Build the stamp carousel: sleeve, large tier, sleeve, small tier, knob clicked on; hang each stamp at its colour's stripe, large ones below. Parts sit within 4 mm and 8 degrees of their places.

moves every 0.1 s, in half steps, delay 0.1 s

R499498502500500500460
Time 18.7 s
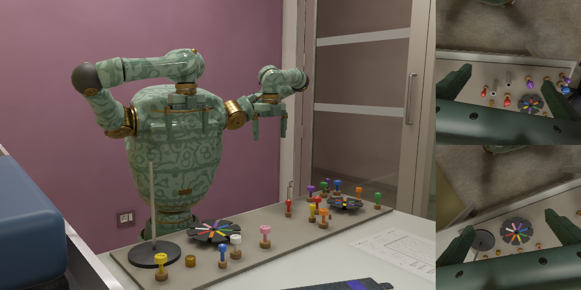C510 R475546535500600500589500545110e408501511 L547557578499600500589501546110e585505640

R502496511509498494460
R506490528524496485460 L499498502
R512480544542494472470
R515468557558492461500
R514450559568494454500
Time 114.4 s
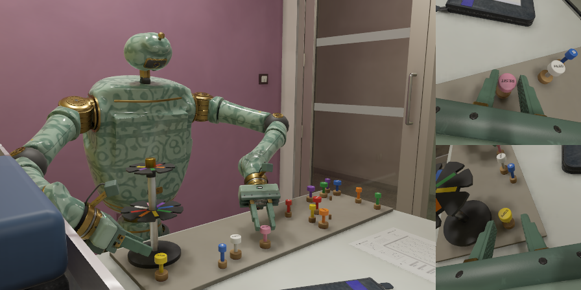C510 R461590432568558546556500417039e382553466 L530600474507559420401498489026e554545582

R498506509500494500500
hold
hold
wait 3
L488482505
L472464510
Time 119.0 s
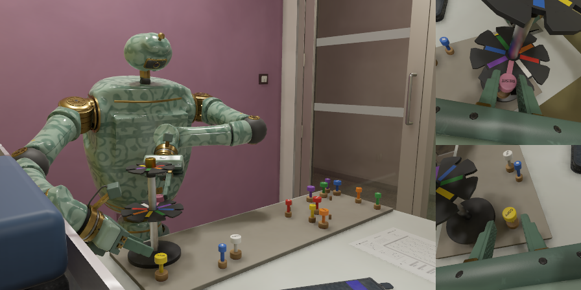C510 R461591433566558548559501419039e383554466 L460579479493560420400498507026e529544550

L522500496500516500500
L514502496
L503502497
hold
L499500501500500500510
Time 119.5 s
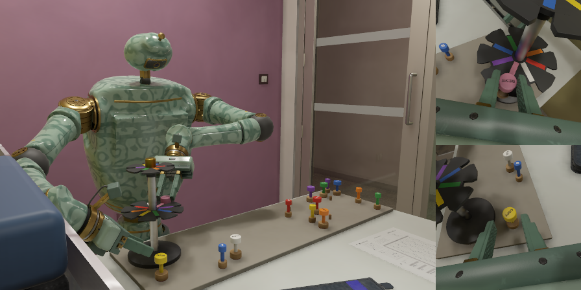C510 R461591433566558548559501419039e383554466 L463579478486560421401498516026e536543555

hold
hold
hold
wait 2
L503486518
L511474539500500500504
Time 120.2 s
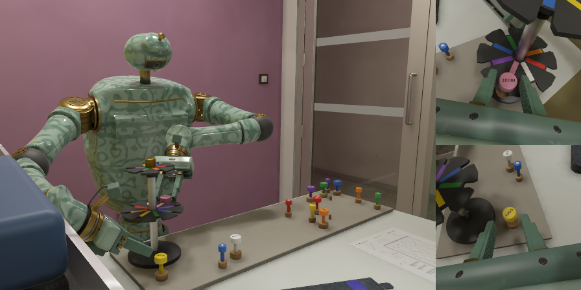C510 R461591433566558548559501419039e383554466 L463579478486560421401498516036e536543555

L536474556503496500500
L560484564504492501500
L580498563504488501500
L591508560506486500500
L594514557507486501500
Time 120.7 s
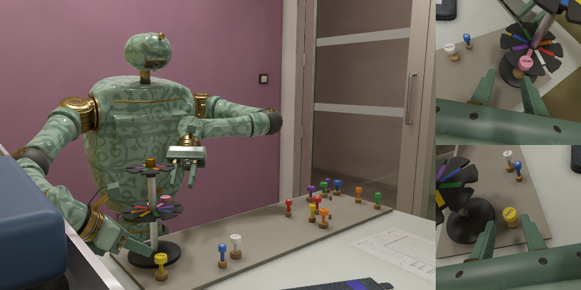C510 R461591433566558548559501419039e383554466 L476575492490561422401497511040e547539567

L594514557507486501500
L594512557507484501500
L595512555506484500500
L594512557506486500500
L594512557507486501500
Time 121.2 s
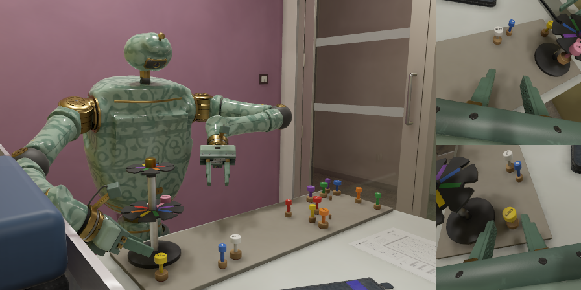C510 R461591433566558548559501419039e383554466 L501579507500566425400496497040e559538593

L593512558507486501500
L590514561507486501500
L587514564507486501500
L586512566506484500500
L585512570506484500500
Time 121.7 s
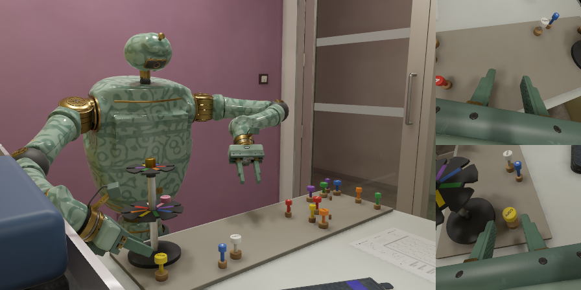C510 R461591433566558548559501419039e383554466 L526582523509570429401496484040e560535623

L582512573507486501500
L581512575507486501500
L581512575506484500500
L579510573506484500500
L577512573506486502500
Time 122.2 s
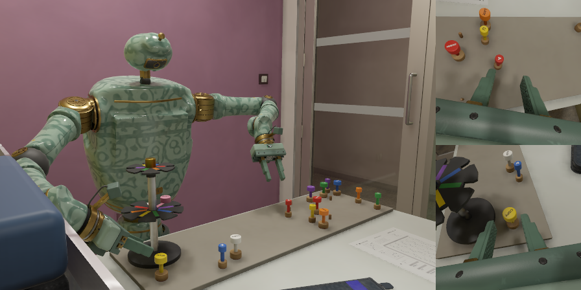C510 R461591433566558548559501419039e383554466 L549586543518574435405497470040e552532649

L577512573506486502500
L578512575506486500500
L577512573506486500500e468496539
L572510569507488501500e472500531
L558506555506490500500
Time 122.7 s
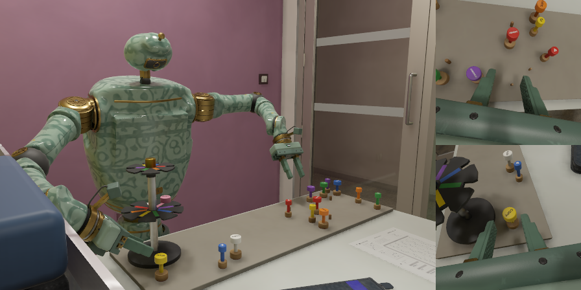C510 R461591433566558548559501419039e383553466 L571589563526577442410498457040e541529664

L541506539503492500500
L520502520
hold
hold
hold
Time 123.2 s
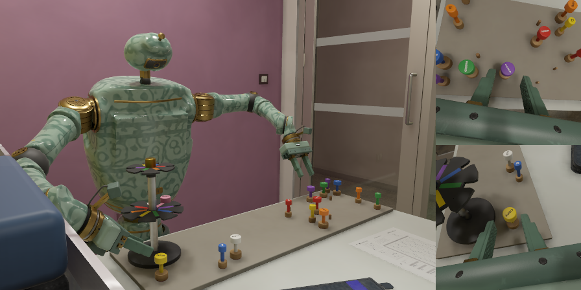C510 R461591433566558548559501419039e383554466 L581590572529578445412498452040e538528667

hold
hold
L499500499
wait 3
L505512491
L510526482
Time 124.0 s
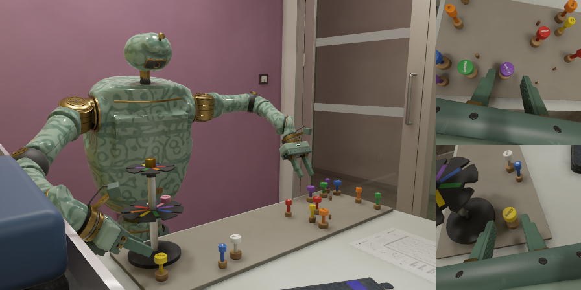C510 R461591433566558548559501419039e383554466 L580590571529578445412498452040e539528667

L513534477501500499500
L513534477
L510528482
L508520488
L504510493
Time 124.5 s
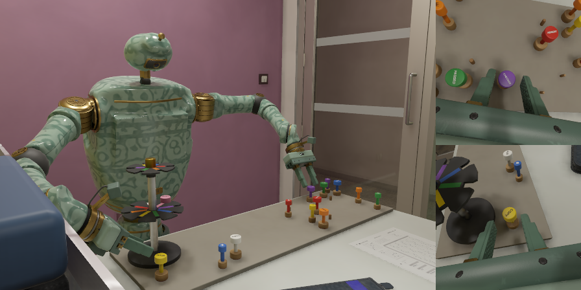C510 R461591433566558548559501419039e383554466 L584599566529579445412499452040e545530660

hold
hold
hold
L500498500500500500484
hold
hold
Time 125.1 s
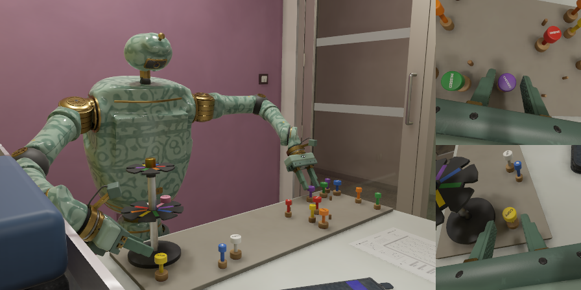C510 R461591433566558548559501419039e383554466 L584600564529579445412499452039e546530658

hold
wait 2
L488482495500502500500
L472464486500508500500
L444460469500516500500
L421468454500522500500
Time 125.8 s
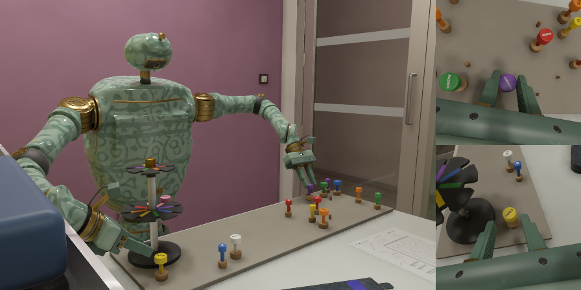C510 R461591433566558548559501419039e383554466 L581597563527579445411499455026e545530659

L410470444500526500500
L409470443500526500500
L409474440500526500500
L411478437500528500500
L417480431501528501500
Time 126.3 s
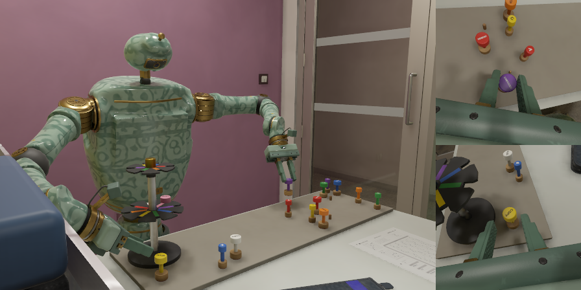C510 R461591433566558548559501419039e383554466 L558588549514579440403500476026e550531653

L418484427501526501500e538506421
L418486424499526501500e535502413
L422488422499528501500e530500406
L423490424500528500500e524502398
L425490422500526500500e518502398
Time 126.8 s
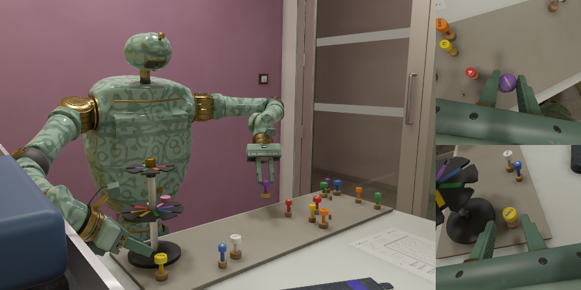C510 R461591433566558548559501419039e383554466 L535585529498579439400499502026e559532631

L422488422499526501500e509502396
L423488424499526501500e501500397
L423488424497526500500e494500398
L425488422497526500500e487498397
L425490422500526500500
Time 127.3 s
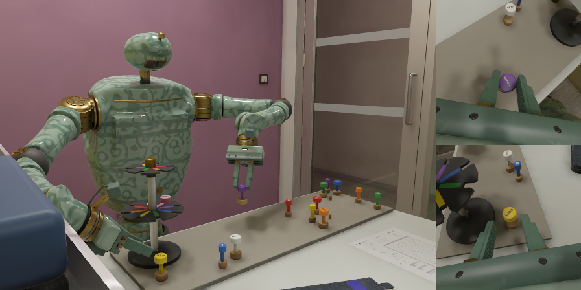C510 R461591433566558548559501419039e383553466 L514582507483579441404499527026e561532602

L425490425500526500500
L425488425497526500500
L426488424497526500500
L428490425499526501500
L429490429499524501500
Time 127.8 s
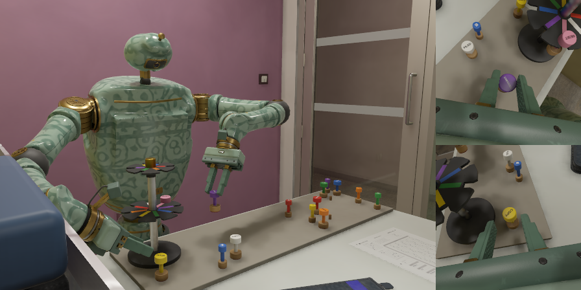C510 R461591433566558548559501419039e383554466 L493579486469579447413499550026e552532575

L444492445500520500500
L464494462500514500500
L485496481
hold
L500498500497500500500
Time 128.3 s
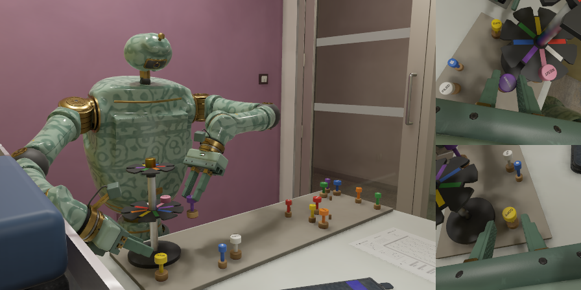C510 R461592433566558548559501419039e383554466 L480578473460579453422498563026e542533560

hold
hold
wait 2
L500498503
L502498504
hold
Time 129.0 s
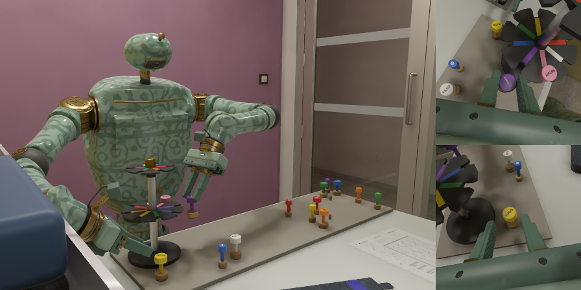C510 R461591433566558548559501419039e383554466 L480578473460579452422499563026e542534560

hold
hold
L486498495
L472498489
L467502486
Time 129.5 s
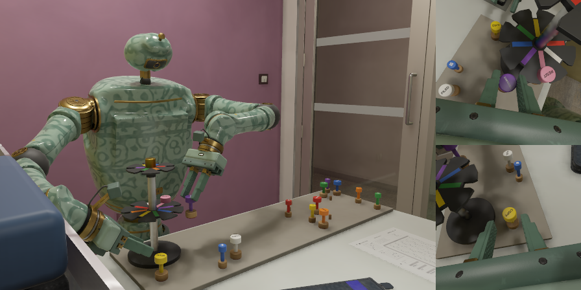C510 R461591433566558548559501419039e383554466 L478578473460579453422499563026e542534559

L468504488e480494480
L471504490
L475504492
L484504497
L494504500
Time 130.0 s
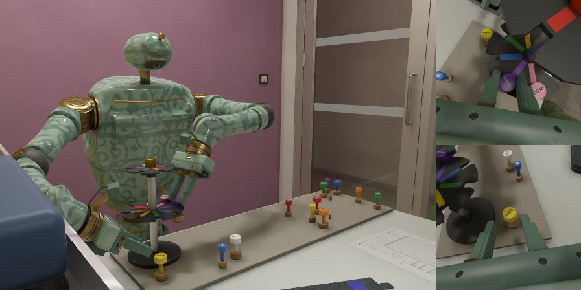C510 R461591433566558548559501419039e383554466 L471579470460579453422499563026e536533554

hold
L500500500500500500510
L500498500
hold
hold
hold
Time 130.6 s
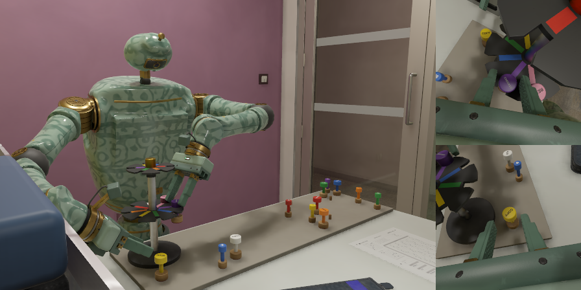C510 R461591433566558548559501419039e383554466 L470580470460579453422499563036e536534554

hold
L508482512
L521466521500498500504
L541472520496488502500
L557492514492478503500
L565510505488472505500
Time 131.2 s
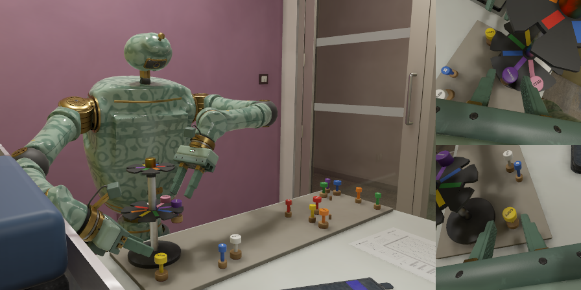C510 R461591433566558548559501419039e383554466 L475575473462578450420499560040e540531558

L565524499488468505500
L563532495488466505500
L562532493486468504500
L561534495485468505500
L561536495485466505500
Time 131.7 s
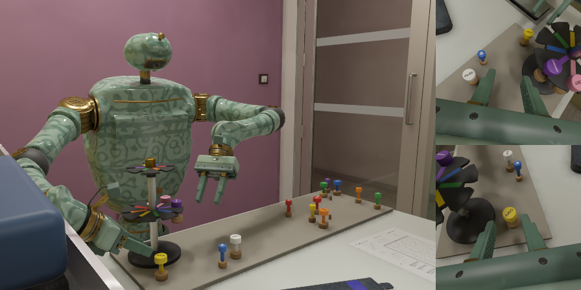C510 R461591433566558548559501419039e383554466 L493581472476570432406501534040e548538569

L558538495488468505500
L554538497489470503500
L540532498490476502500
L527522500492484501500
L513510501494490500500
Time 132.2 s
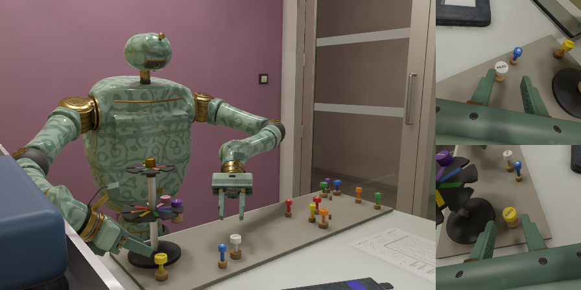C510 R461591433566558548559501419039e383554466 L508591471494561421400498507040e549551576

hold
L499498501500500500500
hold
L500500500
hold
L499500499
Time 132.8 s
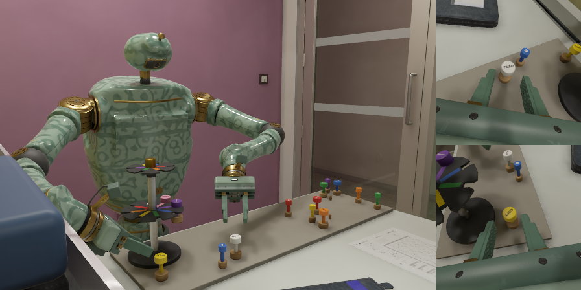C510 R461591433566558548559501419039e383554466 L510593471497559419400498503040e549553577

L498508487
L500518473
L499524465
L499524465
L498520472
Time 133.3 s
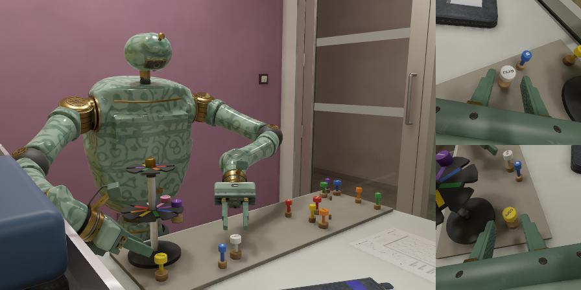C510 R461592433566558548559501419039e383554466 L509596465497559419400498503040e546555573

L499514480
L498506490
hold
hold
L501498501
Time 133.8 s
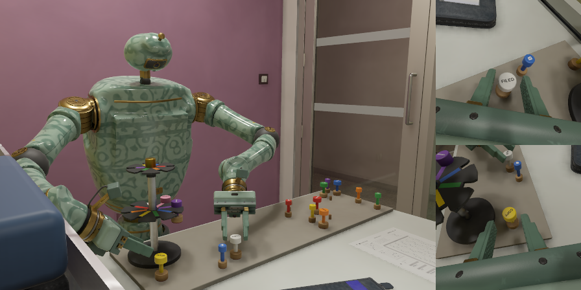C510 R461591433566558548559501419039e383554466 L509600460497559419400498503040e543556569

L501500501500500500484
hold
L499498501
hold
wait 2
L491480508
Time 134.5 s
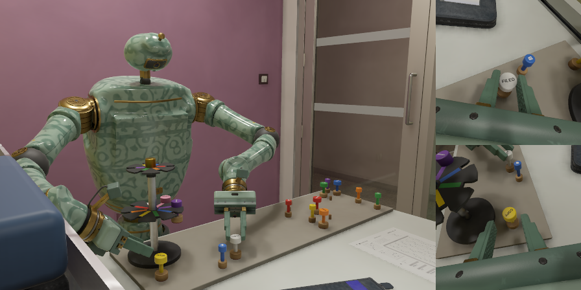C510 R461591433566558548559501419039e383554466 L509600460497559419400498503027e543556569

L478464518500498500500
L458456538
L438458555500496500500
L427458561500494500500
L426458562500494500500
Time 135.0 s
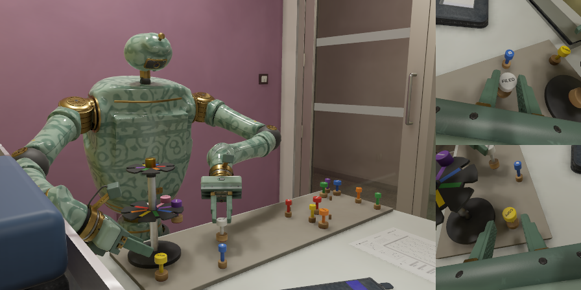C510 R461591433566558548559501419039e383554466 L499591470499559419400498500027e545555571

L424458564501496499500
L423458563500496500500
L420460560500494500500
L417466555
L409472542500494500500
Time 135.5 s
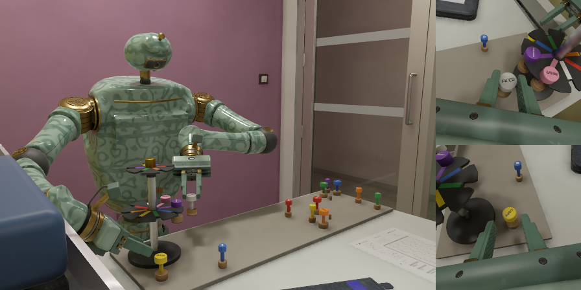C510 R461591433566558549559501419039e383554466 L478580487503560420400498496027e541556566

L402480526500494500500
L398490506500494500500
L403500492
L423504488500496500500
L448506489
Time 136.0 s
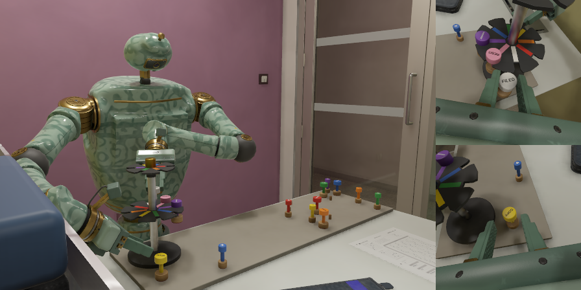C510 R461592433566558548559501419039e383554466 L453577490506560420400498491027e521560550

L474502493
hold
hold
hold
R507506507 L506500487501500501500
